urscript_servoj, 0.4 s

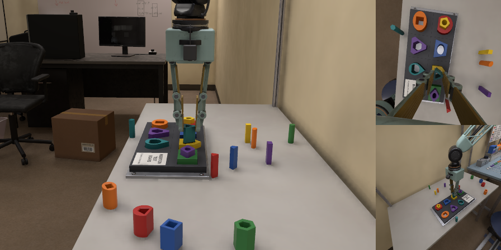R joints -17 33 101 0 46 -41, 760 224 96, 0 0 -100, 84 -54 0, 30. Torso joints 30. Base. Camera 246 -591 378, 51 81 -29, 85 -53 1
servoj([-0.2971, 0.5780, 1.7590, 0.0033, 0.8020, -0.7070])
rq_move(211)
set_torso([0.030])
set_base([0.000, 0.000, 0.0000])

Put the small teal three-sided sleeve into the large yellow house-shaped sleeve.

servoj([-0.2972, 0.5873, 1.7664, 0.0026, 0.7849, -0.7063])
rq_move(226)
set_base([0.000, 0.000, -0.0001])
